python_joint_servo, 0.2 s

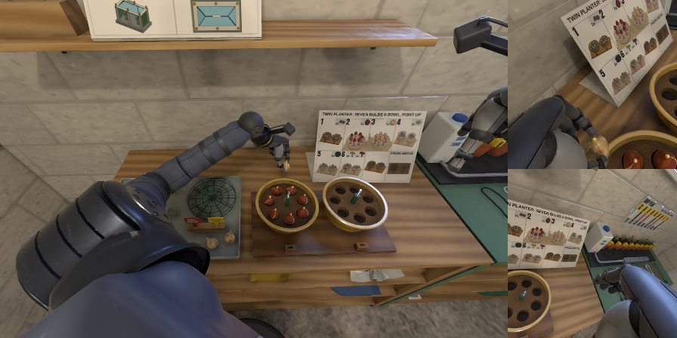R joints 98 20 -70 97 -116 102 -111, 553 -27 462, 0 0 -100, 100 0 0, 96, tips 15 -12 123, 21 106 124, 4 106 125, -13 107 122, -28 104 102. L joints 18 47 -10 106 50 -74 42, 543 314 185, -1 -39 -92, -96 -24 11, 16, tips 15 -26 124, 15 -68 125, 7 -45 63, -11 -42 56, -22 -41 51. Torso joints 846. Base. Head 43 47. Camera 108 55 697, 49 46 -74, 68 -73 0
right.servo_j([1.714, 0.352, -1.214, 1.695, -2.027, 1.778, -1.932])
right.gripper.move(0.096)
right.move_thumb(0.015, -0.012, 0.123)
right.move_index(0.021, 0.106, 0.124)
right.move_middle(0.004, 0.106, 0.125)
right.move_ring(-0.013, 0.107, 0.122)
right.move_little(-0.028, 0.104, 0.102)
left.servo_j([0.308, 0.816, -0.179, 1.851, 0.865, -1.292, 0.735])
left.gripper.move(0.016)
left.move_thumb(0.015, -0.026, 0.124)
left.move_index(0.015, -0.068, 0.125)
left.move_middle(0.007, -0.045, 0.063)
left.move_ring(-0.011, -0.042, 0.056)
left.move_little(-0.022, -0.041, 0.051)
torso.move(0.846)
base.move(0.000, 0.000, 0.000)
head.move(0.753, 0.826)

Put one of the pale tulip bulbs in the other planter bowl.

left.servo_j([0.408, 0.686, -0.273, 1.777, 0.804, -1.239, 0.724])
left.gripper.move(0.001)
left.move_thumb(0.016, -0.037, 0.121)
left.move_index(0.017, -0.057, 0.122)
left.move_middle(0.007, -0.045, 0.062)
left.move_ring(-0.010, -0.042, 0.056)
left.move_little(-0.021, -0.041, 0.051)
